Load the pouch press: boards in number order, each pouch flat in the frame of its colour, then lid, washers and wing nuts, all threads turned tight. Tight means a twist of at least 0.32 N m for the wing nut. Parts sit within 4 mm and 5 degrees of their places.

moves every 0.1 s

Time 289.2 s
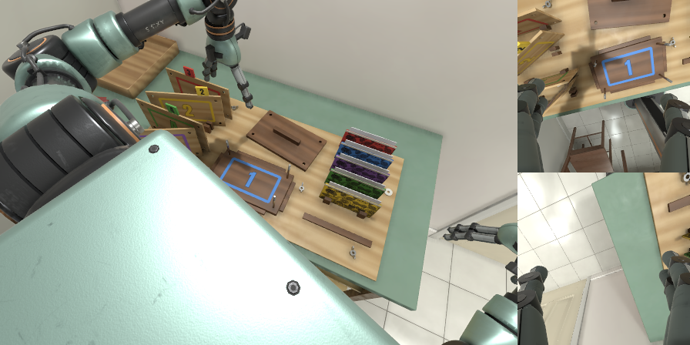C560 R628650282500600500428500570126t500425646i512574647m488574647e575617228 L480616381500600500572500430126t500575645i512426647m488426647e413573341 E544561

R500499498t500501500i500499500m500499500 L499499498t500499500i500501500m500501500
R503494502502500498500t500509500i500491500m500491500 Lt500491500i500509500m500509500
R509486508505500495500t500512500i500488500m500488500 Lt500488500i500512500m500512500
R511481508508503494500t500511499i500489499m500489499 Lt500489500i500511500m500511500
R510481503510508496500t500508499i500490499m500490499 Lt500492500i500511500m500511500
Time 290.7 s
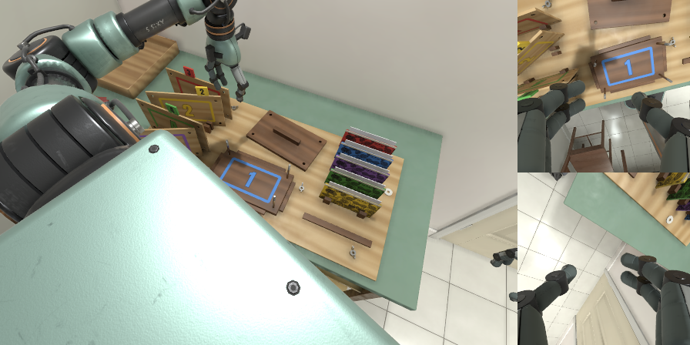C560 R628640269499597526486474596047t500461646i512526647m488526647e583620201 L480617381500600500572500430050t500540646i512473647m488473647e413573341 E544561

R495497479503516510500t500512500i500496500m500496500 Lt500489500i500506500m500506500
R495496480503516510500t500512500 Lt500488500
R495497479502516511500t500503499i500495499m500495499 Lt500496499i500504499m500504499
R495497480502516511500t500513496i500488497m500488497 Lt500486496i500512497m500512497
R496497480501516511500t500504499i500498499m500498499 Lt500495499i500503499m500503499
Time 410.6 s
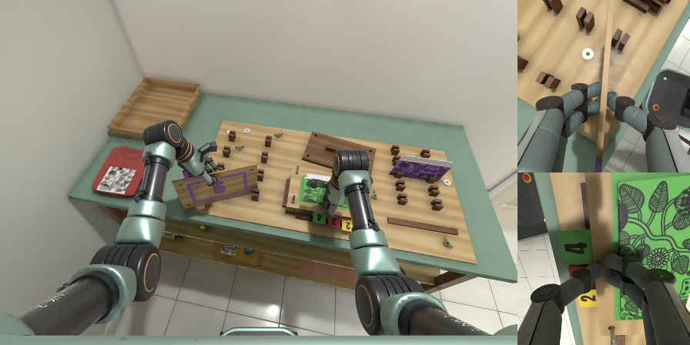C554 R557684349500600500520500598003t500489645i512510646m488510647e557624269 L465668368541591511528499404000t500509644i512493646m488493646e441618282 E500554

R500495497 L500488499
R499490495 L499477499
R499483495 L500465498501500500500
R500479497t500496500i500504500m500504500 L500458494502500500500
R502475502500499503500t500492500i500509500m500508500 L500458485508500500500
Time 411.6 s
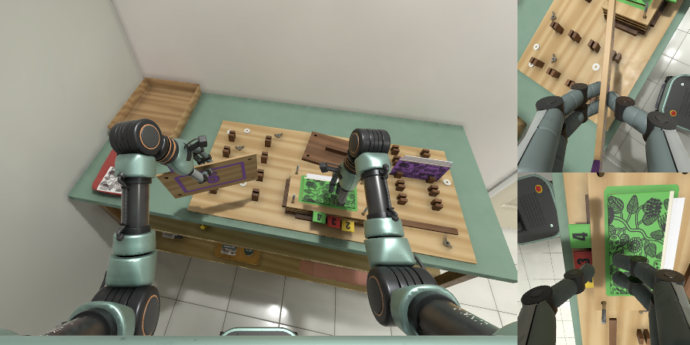C554 R559668352491600500516502599020t500481645i512518647m488517647e563623273 L465638355540585534528524407000t500509644i512493646m488493646e442626265 E500554

L499490492504500500500
hold
hold
L500499499
hold
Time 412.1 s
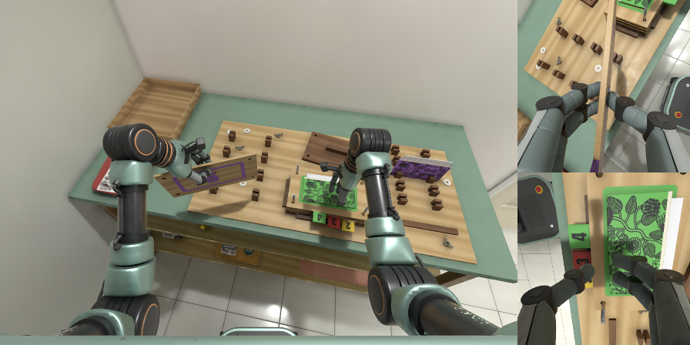C554 R559668352491600500517502599020t500481645i512518647m488518647e563622273 L465636353540584537528527408000t500509644i512493646m488493646e442627262 E500554

hold
L500499498
hold
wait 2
B501498500
B503490500
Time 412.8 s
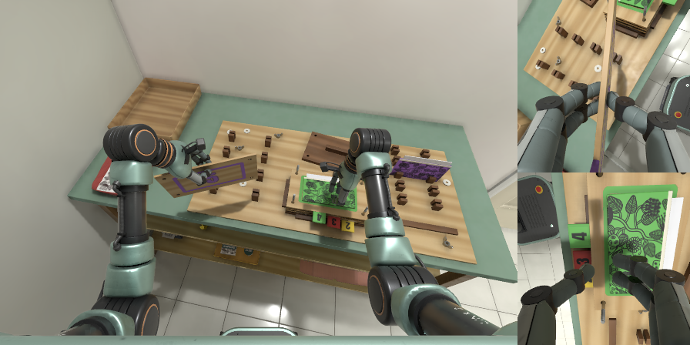C554 R559668352491600500517502599020t500481645i512518647m488518647e563623273 L465636353540584537529527408000t500509644i512493646m488493646e442627262 E500554

L501499499501500500500 B506480500
B509468500
B512459500
B514449499
Lt500473483i500525486 B516444499
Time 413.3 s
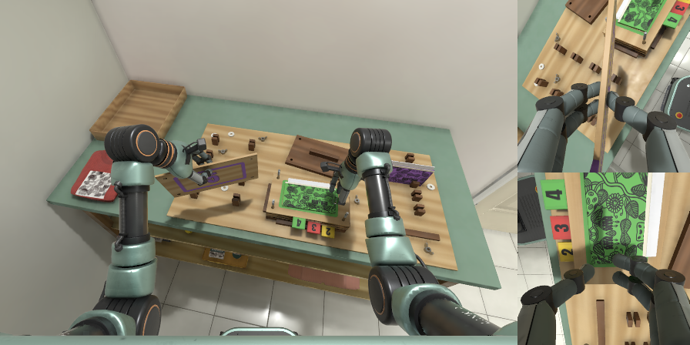C554 R559669352491600500517502599020t500481645i512518647m488518647e561622273 L466637354540583538528528408000t500509644i512493646m488493646e440627261 E500554

L500498498 B518438499
B520434500
B519434500
B519434500
B518438499
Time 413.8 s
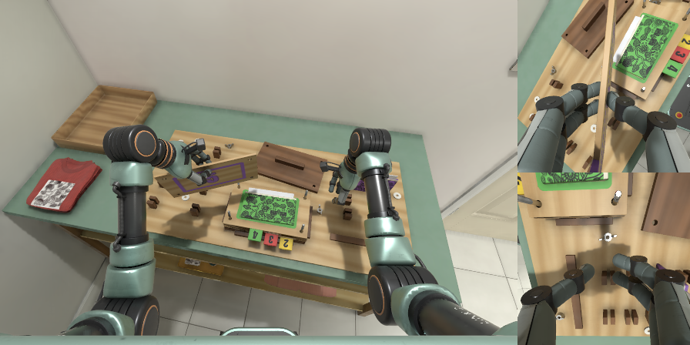C554 R558669352491600500517502599020t500481645i512518647m488518647e559622272 L465636353540584538528528408000t500509644i512493646m488493646e438627261 E500554

B517442499
R497498498500500500500 B516447500
B513455500
R498498499 B510464500
B507474500
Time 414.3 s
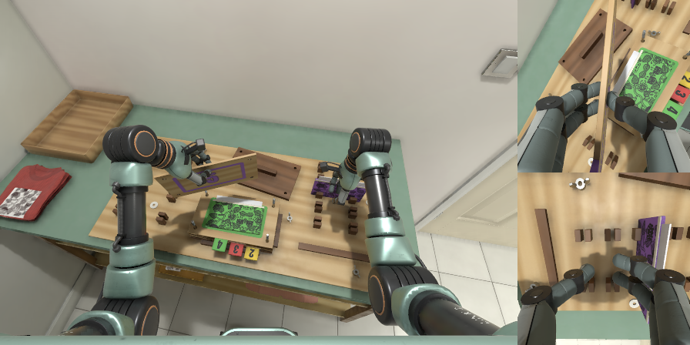C554 R558669352490600499517502599020t500481645i512518647m488518647e560622272 L464636353540584538528528408000t500509644i512493646m488493646e439627261 E500554

B505485500
hold
hold
hold
hold
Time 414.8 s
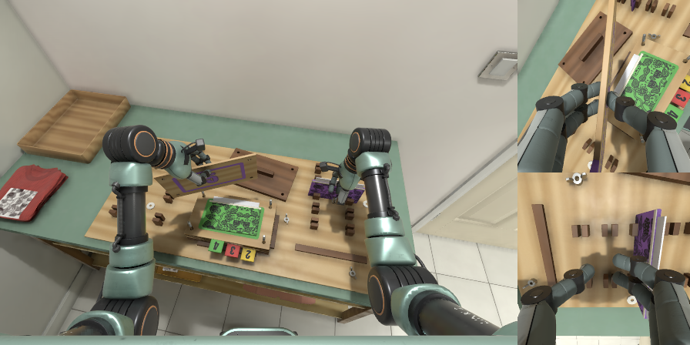C554 R559668352491600500517502599020t500481645i512518647m488518647e564622273 L465636353540583538529528408000t500509644i512493646m488493646e443627262 E500554

hold
hold
hold
hold
hold
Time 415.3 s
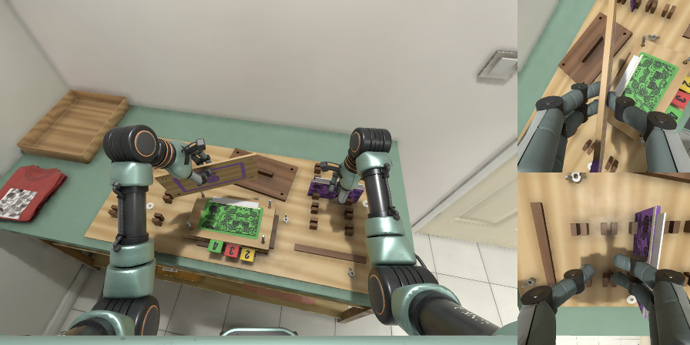C554 R559668352491600500517502599020t500481645i512518647m488518647e563622273 L465636353540583538528528408000t500509644i512493646m488493646e442627262 E500554

hold
R503491503501500505500 L502493492507502500500
R507483509502501510500 L506490483515503501500
R511480515503501513500 L511495472523505501500
R512483518503501515500 L514502464529506501500
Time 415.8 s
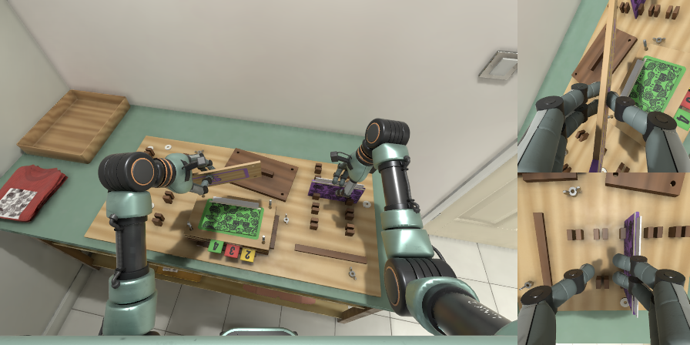C554 R561663357477597503517502598020t500481645i512518647m488518647e570620276 L468634346542573555523550416000t500509644i512493646m488493646e445630248 E500554

R514491522503501516500 L513513463531506501500
R514501524503502516500 L511522466530506501500
R512509521502502514500 L507526475527505501500
R508512516502501511500 L505527482524505500500
R504508508502501506500 L502524488520504500500t500474484m500525486
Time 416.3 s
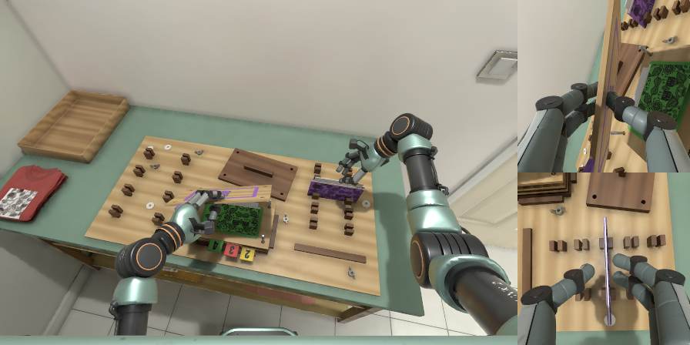C554 R567665368454589507519503598020t500481645i512518647m488518647e581612285 L473646333548540578515584447000t500509644i512492646m488493646e449624210 E500554

L501521490517503501500
L500519491516503501500
L501518492515503501500
L501518494515503501500
L501518496514503500500
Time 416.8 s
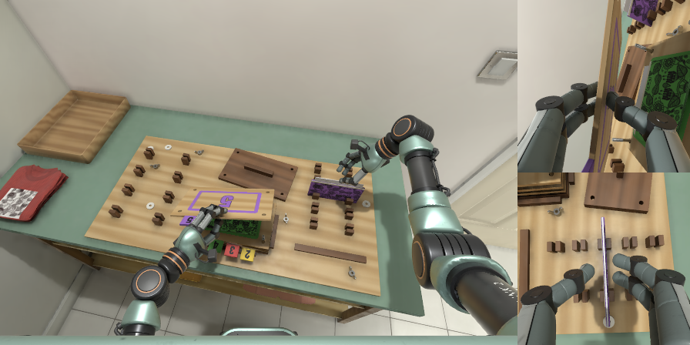C554 R567665368454588508520502598020t500481645i512518647m488518647e582612285 L474656330552519583512595471000t500509644i512492646m488493646e445622204 E500554

L501519497514503500500
R499499500 L500519497515503501500
L500520496516503501500
L500521497517503501500
L500521498517503501500
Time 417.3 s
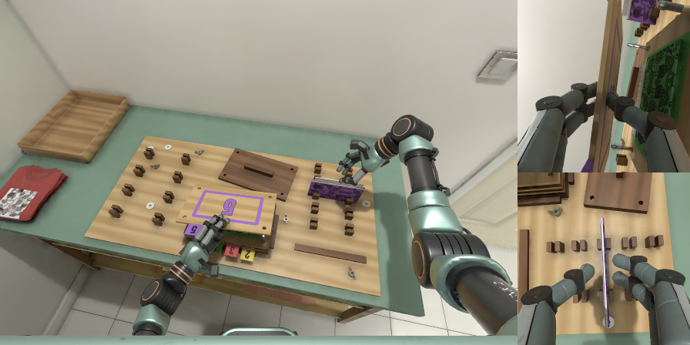C554 R567665368454588508520502598020t500481645i512518647m488518647e581612285 L474667328556497582510599497000t500509644i512492646m488493646e441626212 E500554

L499517499515503501500
L499511500509502500500
L499503500
L500499499501500500500
hold
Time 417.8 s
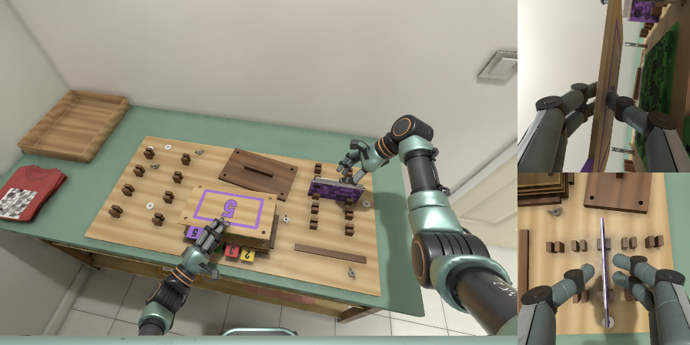C554 R567665368454588508520502598020t500481645i512518647m488518647e581612285 L474671328558488580510599507000t500509644i512492647m488493646e440628219 E500554

hold
hold
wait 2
R499499499 L499499500t500475485i500526485
hold
hold
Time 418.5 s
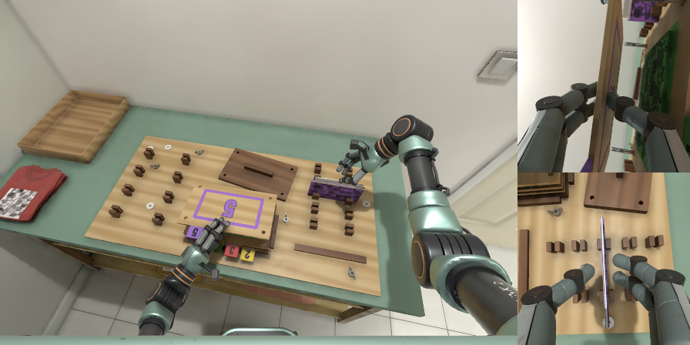C554 R567665368454588508520502598020t500481645i512518647m488518647e581612285 L474671329558488580510599507000t500509644i512492647m488493646e440628219 E500554

hold
L501503499503500500500
L501507499504500500500
L501509499
L500508499
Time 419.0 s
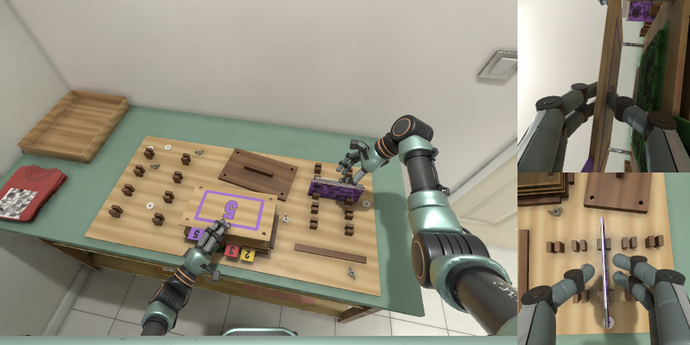C554 R567665368454588508520502598020t500481645i512518647m488518647e581612285 L475674329558486580510599511000t500509644i512492647m488493646e440629222 E500554

L500505499
L500501499500500500500
hold
hold
hold
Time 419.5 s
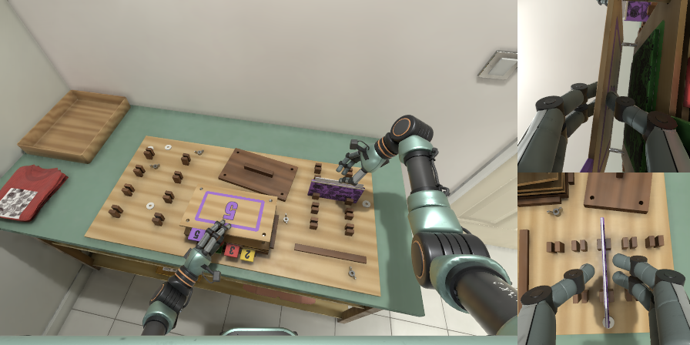C554 R567665368454588508520502598020t500481645i512518647m488518647e581612285 L475675329558486580510599510000t500509644i512492647m488493646e440629224 E500554

R500505499499499500500 L499500499495500502500
R500512499t500503500i500497500m500497500 L499501499490500503500
R499515499t500503499i500498499m500497499 L500503498486501504500
R499515498t500502500i500497500m500498500 L500504498485501505500
R499515498t500502499m500498499 L499504498484501506500
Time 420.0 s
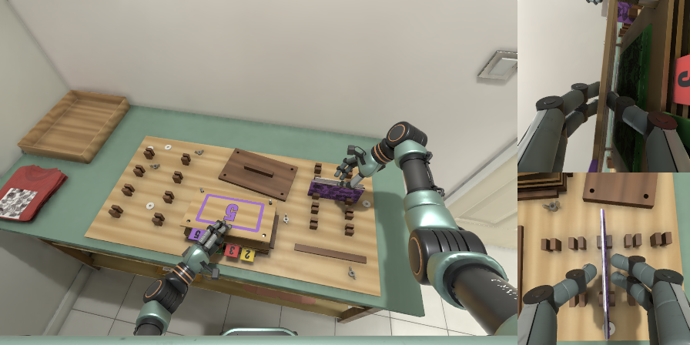C554 R567672368453588506519503598015t500483645i512516646m488515646e580611286 L475677329559508580503599489000t500509644i512493646m488493646e440628217 E500554

R500512498t500502500m500497500 L499505498484500506500
R500506499t500504500i500496500m500495500 L499505498484500505500
R500502499t500503501i500495500 L500504498484500505500
Rt500503501i500495500m500495500 L499503498486501505500
Rt500504500i500495500m500495500 L499503498488501504500
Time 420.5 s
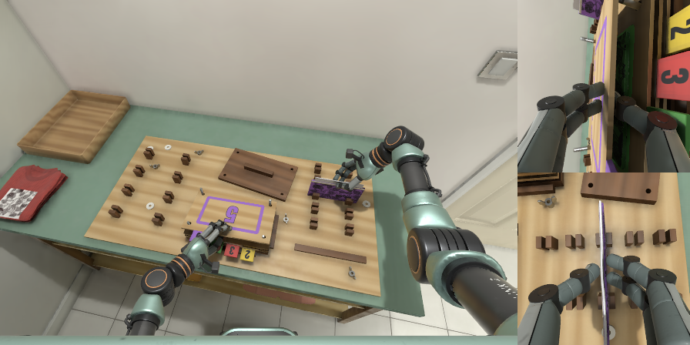C554 R567675368454588506519503598005t500488646i512510647m488510647e580611287 L474680329558534574493593463000t500511645i512495646m488493646e440626213 E500554

Rt500505500i500495500m500495500 Lt500472484i500523487
Rt500505500i500495500m500495500 L499501497497500501500
Rt500501499i500499499m500499499 L499501497
Rt500504498i500498499m500496498 Lt500471482i500521487
Rt500507496i500496497m500494497
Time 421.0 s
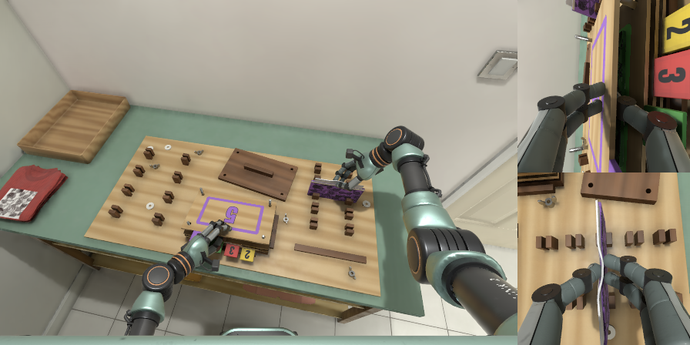C554 R567675368454588507519503598000t500490645i512508646m488507647e580611287 L474680329557538573491591459000t500511646i512495645m488493646e441626213 E500554

Rt500508496i500495498m500493497
Rt500508496i500494498
Rm500493497
hold
hold
hold
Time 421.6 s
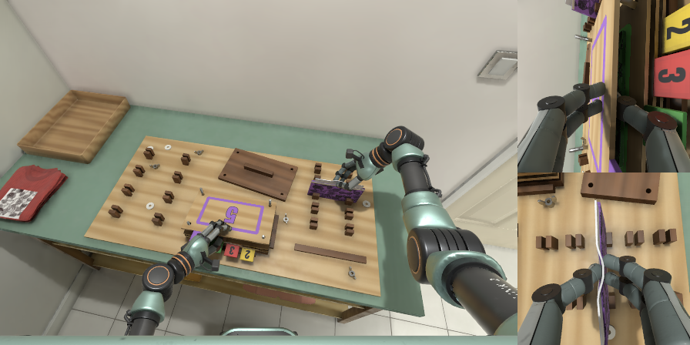C554 R567675368454588506519503598000t500491645i512507646m488507646e580611287 L474680329557538573491591459000t500511646i512495645m488493646e441626213 E500554

R499497498
Li500520489
hold
R500499499
hold
R499494499 Lt500484492i500511495m500513494
